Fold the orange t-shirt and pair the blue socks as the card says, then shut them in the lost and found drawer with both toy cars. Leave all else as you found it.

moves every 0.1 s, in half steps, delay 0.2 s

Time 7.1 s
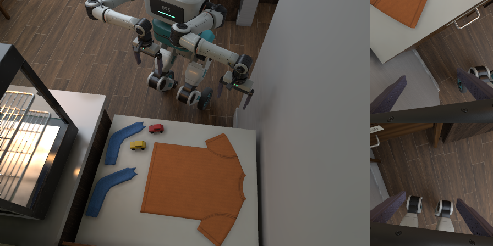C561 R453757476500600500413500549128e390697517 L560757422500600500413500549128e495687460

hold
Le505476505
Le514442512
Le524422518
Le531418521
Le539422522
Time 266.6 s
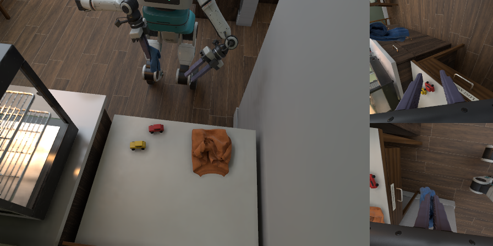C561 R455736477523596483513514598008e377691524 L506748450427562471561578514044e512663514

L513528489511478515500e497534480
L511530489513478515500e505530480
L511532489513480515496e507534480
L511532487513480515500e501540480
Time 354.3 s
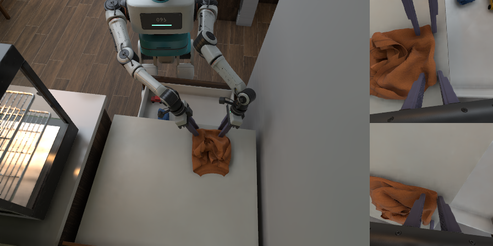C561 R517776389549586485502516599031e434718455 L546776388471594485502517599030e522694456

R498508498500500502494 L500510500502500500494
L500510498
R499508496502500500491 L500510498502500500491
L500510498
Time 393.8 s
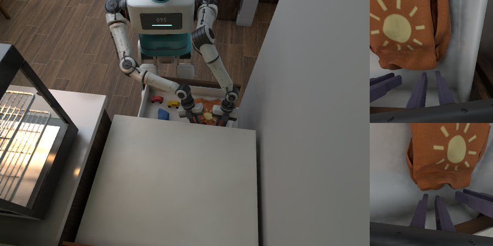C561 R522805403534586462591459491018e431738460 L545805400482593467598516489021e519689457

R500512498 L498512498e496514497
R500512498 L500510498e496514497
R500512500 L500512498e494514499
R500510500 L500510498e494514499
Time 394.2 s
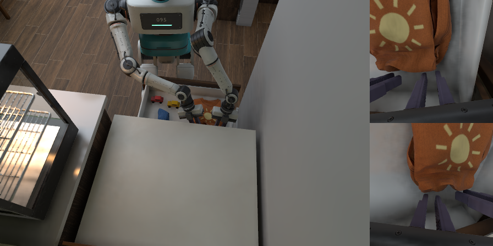C561 R522807402534586462591459491018e432738460 L545808400482593468598516489021e518691457

R500510498 L500512500e492518499
R500510498 L500512500e492518499
R500512500 L500512498e494516499
R500512500 L500510498e496512499
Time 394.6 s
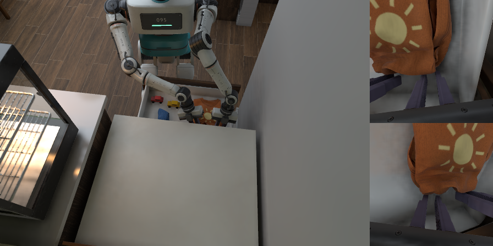C561 R522809402534586462591459491018e432739461 L545810400482593468598516489021e517695457

R500508498 L500506500e496510499
hold
R498500500 L500502502
hold
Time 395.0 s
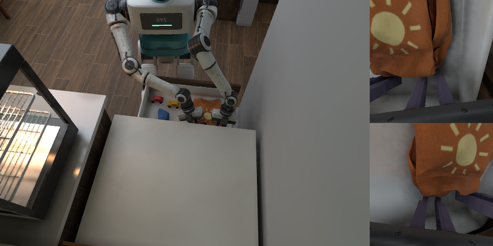C561 R522811402534586462591459491018e433740462 L545812399481593467598516489021e516698456

hold
R500500502502500498500 L500500502502500500500
R501502506504500499500 L501500506506500499500
R500502510508498500500 L502502511508500500500
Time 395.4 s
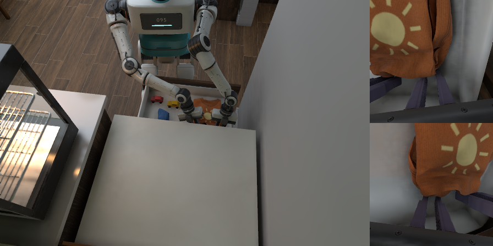C561 R522811402534586462591459491018e433740462 L545812400482593468598516489021e516698456

R501502514510496500500 L501502514510502500500
R501502516510494500500 L501502514511502498500
R501502516513494498500 L501502514513502498500
R501502516513496498497 L503502517513502498500
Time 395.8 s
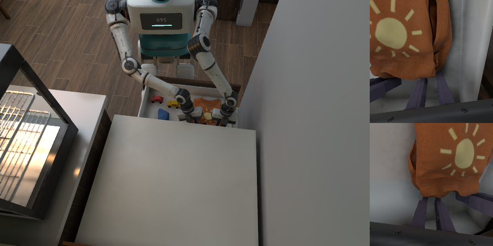C561 R522812404536588468591459490018e433740462 L546812402482595474598516489021e516698456

R501502516511496498496 L503502517513500498500
R503500517511496498508 L501500516511502498500
R501500516510496500500 L501500516511502498500
R501500516510494500500 L503502517510502500500
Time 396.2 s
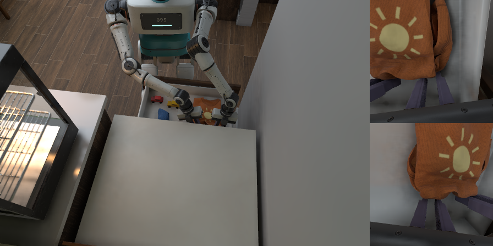C561 R522812409538590478591459489018e433740462 L546813406483597484598515490021e514700457

R501500514510496500500 L501502516510502500500
R502500513508496500500 L502502513508502500500
R502500511506498499500 L500500510506500499500
L501500506504500499500
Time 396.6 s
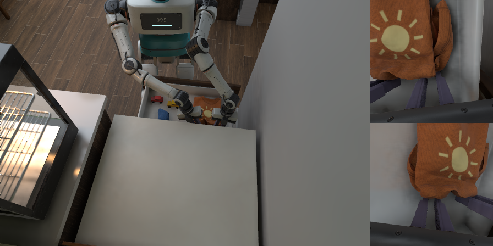C561 R523812412539591486591460490016e434740462 L546813409483598491598516489021e514701456

hold
R500500502
hold
hold
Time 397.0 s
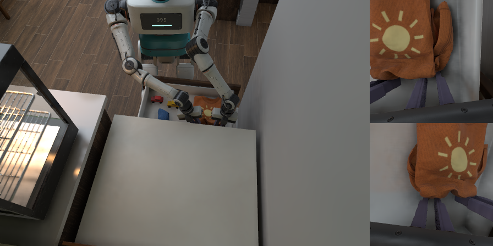C561 R523812413539591487591460489016e434740462 L547813410484598493598515490021e514701457

R500500500500498500500
hold
hold
hold
hold
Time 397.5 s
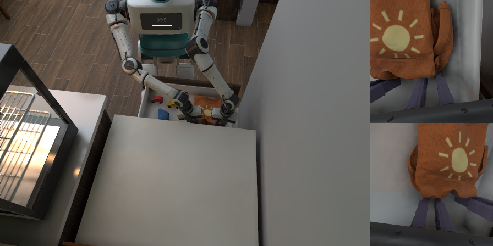C561 R523812413539591487591460490016e434740462 L546813410484598493598515490021e514701457

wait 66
R501498496498500500500 L499496496
R500494492496498501500 L500492492498500500500
R498488489494498501500 L500486492494500501500
R498482491494498501500 L500482492494500501500
R497474495492496500500 L499474494494498501500
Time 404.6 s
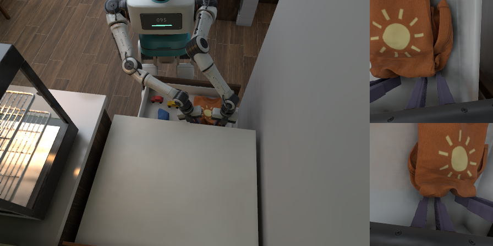C561 R523811412539591486591460491016e434739462 L546812409484598492598515489021e514701457

R496468497491496502500 L500468498492496500500
R494462501489496502500 L504462503492494500500
R493462505489496502500 L504460503493494503503
R491466506491492502500 L503466505497488504500
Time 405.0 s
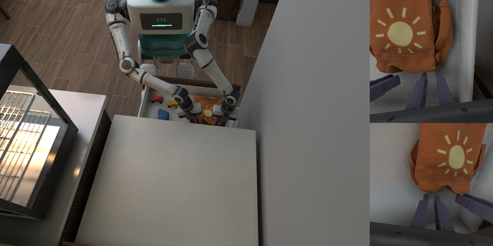C561 R522805411539590481592460496016e431738460 L546806408484598486598515491021e512696457

R490472508491484504503 L505472507499482504506e503466507
R488476512492478509500 L506474509504476503500e507468505
R485478513492474509504 L506476511507472503503
R485480515492472509500 L508480514507472505500e503480505
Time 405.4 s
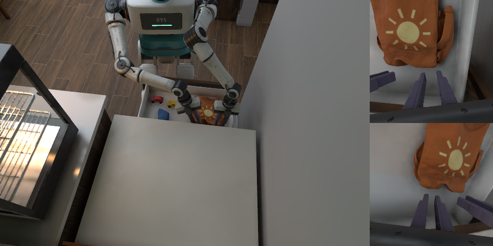C561 R520797413537590478593464510016e425734457 L548797410483597482598518504027e512687459

R483482517492470509500 L508480514507470505503e505480505
R483482517492470509500 L509480516507470505500
R480484519492472509504 L507482518509470506503
R480486519492472509500 L509484516509470504500
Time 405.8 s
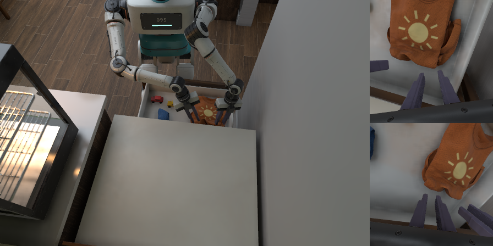C561 R516793416536591480591470530020e422732455 L549794412484597483595520524033e512684460

R482488519492472511500 L511488516507470503503
R483492517492472511500 L511492518507470505500
R484496517494472509503 L509496518507470505504
R485500515494470509500 L511498516508470501500e506490501
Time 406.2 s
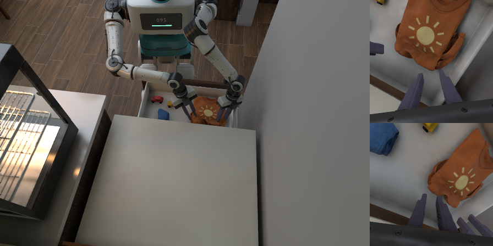C561 R512790420534592481584479550024e417729454 L551790416484598485586521546039e511682461

R486500518497466507500 L511500516509468498503e506484503
R488502518497466507500 L513500517509466498500e499490504
R487504516497466507503 L513502517509466498503e502494502
R487504516499466508500 L513502517511466498500e498498502
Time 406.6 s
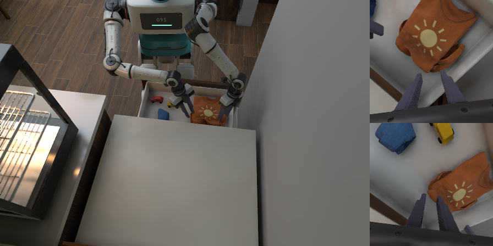C561 R509790423532593485571487570027e415727453 L554790420486598487572519567046e512680462

R489504516499466508500 L513502517511466498503e498498502
R489508514496466509500 L513504517509466498500e500500500
R489510514496466509504 L515506517509466498503e502498500
R489510516497466507500 L513506517509466496500e500504498
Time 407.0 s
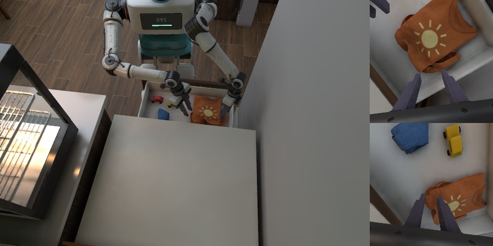C561 R506792427529595492548493587030e414726453 L557791424491599492549512586052e512679462

R489512514497466507500 L513508517509466498503
R489514514497468507500 L515510519509466498500
R491516515499468508500 L515512519511466498500
R494514511499474506500 L512510514509474498500
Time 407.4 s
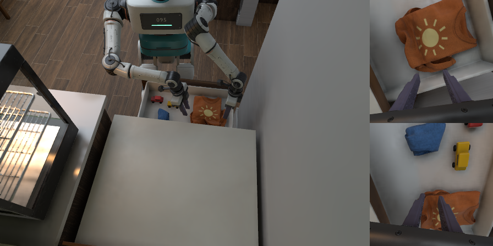C561 R504794430525597495527497596034e414726453 L560792427494600496528506596058e512679462

R495510507499482504503 L508508510504482499500
L505504505502490498500
R500502502500498502500 L502502502
R502500500
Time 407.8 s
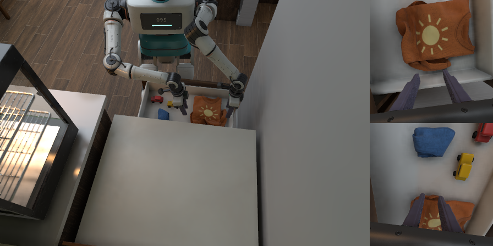C561 R502796432522598499510499599037e415726453 L562794430496600500510500599058e512683461

hold
hold
hold
R500506500 L502506502
R502512502500500498496 L505514507500500500497
